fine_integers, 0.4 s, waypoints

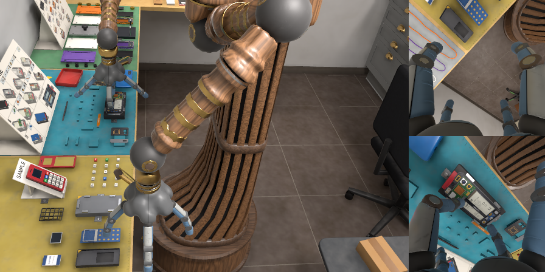R 426 -115 887, 0 0 -100, 0 100 0, 83, tips 0 -51 178, 146 0 157, 0 51 179, -144 0 159. L 262 686 1020, 0 0 -100, 0 -100 0, 195, tips 0 110 179, 110 0 179, 0 -110 179, -110 0 179. Base. Camera 255 1367 1937, -13 -76 -64, -99 9 9
42631,-11454,88704,67,-31409,-24,8261,0,-5100,17847,14630,-6,15710,39,5121,17892,-14405,3,15938,26157,68612,101999,31405,-1,-30,19540,0,10975,17883,10981,0,17880,0,-10981,17880,-10982,-2,17880,0,0,0

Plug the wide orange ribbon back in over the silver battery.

47566,-4041,88293,68,-31390,-11,8248,0,-5085,17847,14638,-6,15701,47,5114,17829,-14625,3,15727,26216,68682,101936,31409,7,-25,19540,0,10978,17881,10985,0,17878,0,-10986,17877,-10985,-2,17878,8,12,0
